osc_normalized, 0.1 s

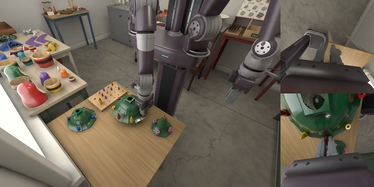R 357 108 871, 0 0 -100, -100 -3 0, 12. L 171 417 1051, 0 -1 -100, 99 11 0, 22. Base. Camera 695 363 1429, -55 -46 -70, -65 76 1

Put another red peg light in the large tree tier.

[0.000, 0.000, -0.017, 0.000, 0.000, 0.000, 0.81, 0.000, 0.000, 0.000, 0.000, 0.000, 0.000, 0.54, 0.000, 0.000, 0.000]
